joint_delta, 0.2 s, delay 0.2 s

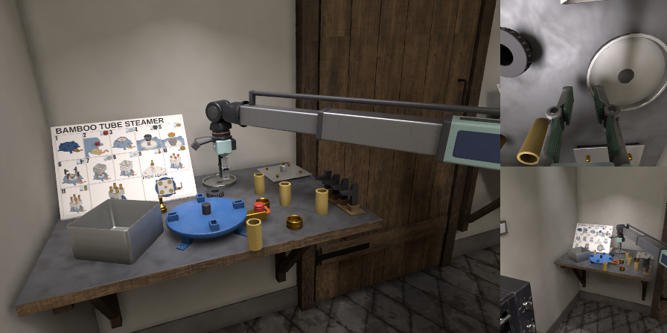R joints 51 93 267 238 0 -93 -51, 652 -752 54, 0 0 -100, -1 -100 0, 28. Torso joints 537. Base. Camera 891 293 430, -29 -90 -31, -95 32 -5

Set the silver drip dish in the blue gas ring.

R502497502502499505498500 B500500500
